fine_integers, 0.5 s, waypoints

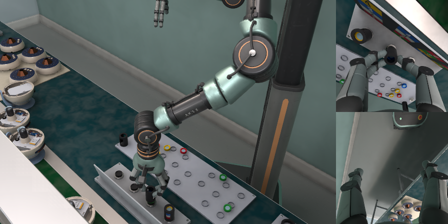R 432 -237 266, 0 0 -100, 0 100 0, 126, tips 0 -75 146, 12 74 147, -12 74 147. L 272 557 69, 0 0 -100, 100 -1 0, 21, tips 0 19 145, 12 -19 146, -12 -19 146. Base. Camera 61 1229 893, 18 -77 -61, -97 -23 1
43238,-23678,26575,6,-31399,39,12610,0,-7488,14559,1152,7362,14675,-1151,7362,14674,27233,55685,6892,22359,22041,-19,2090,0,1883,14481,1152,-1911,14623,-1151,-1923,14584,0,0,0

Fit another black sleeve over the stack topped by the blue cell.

43243,-23671,26571,6,-31407,21,12610,0,-7487,14560,1151,7360,14675,-1152,7360,14675,27213,55710,5614,22367,22043,-9,610,0,755,14019,1151,-810,14323,-1151,-1086,14307,-3,4,1
